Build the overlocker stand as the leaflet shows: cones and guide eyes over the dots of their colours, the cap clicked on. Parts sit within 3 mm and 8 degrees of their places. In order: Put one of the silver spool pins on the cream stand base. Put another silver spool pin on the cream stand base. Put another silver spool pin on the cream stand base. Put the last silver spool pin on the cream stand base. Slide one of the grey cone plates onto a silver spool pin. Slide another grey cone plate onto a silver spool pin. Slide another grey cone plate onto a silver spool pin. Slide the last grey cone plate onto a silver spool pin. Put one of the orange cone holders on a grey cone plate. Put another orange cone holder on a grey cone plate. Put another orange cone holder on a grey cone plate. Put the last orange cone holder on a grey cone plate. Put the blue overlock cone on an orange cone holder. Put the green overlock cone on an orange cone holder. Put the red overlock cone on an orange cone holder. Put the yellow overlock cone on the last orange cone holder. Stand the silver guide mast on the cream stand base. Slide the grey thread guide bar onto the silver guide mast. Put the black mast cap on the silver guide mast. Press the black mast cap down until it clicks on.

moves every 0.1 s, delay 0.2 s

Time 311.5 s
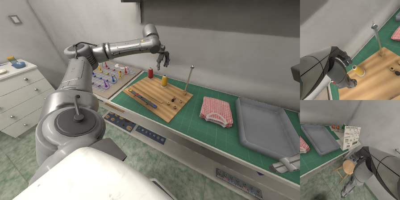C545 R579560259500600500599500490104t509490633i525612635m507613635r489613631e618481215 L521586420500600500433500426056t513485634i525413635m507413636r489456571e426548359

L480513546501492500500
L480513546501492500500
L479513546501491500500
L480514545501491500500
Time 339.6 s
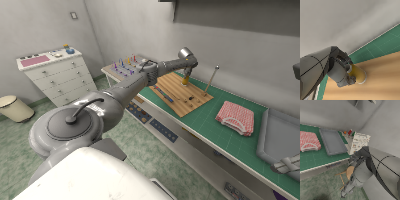C545 R579560259500600500599500490104t509490633i525612635m507613635r489613631e617480215 L579616437500600500438500421038t514476634i525422635m507423635r489456564e496566358

L499473467500501500500t501486497r500499498
L500474456500502500500t501486497
L500476450499502500500t501486497r500498499
L501478447499503500500t500486497
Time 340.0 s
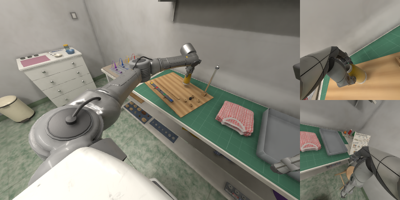C545 R579560259500600500599500490104t509490633i525612635m507613635r489613631e617480215 L580606425500600501437501422038t514476634i525422635m507423635r489455561e485563362

L501478446499503500500t500486497
L501480446499503500500t500486497e489493503
L501481445499503501500t500486497
L501481445499503501500t500486497
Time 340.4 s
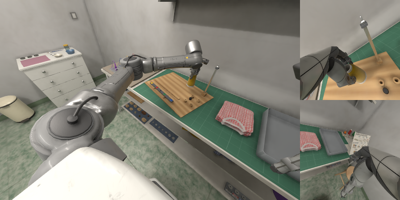C545 R579560259500600500599500490104t509490633i525612635m507613635r489613631e617480215 L580598403501600501435501424038t514476634i525422635m507423635r489453560e476561364

L501482446t500486497
L501484450499502500500t500486497
L501488456499503500500t500486497
L501496468t500486497
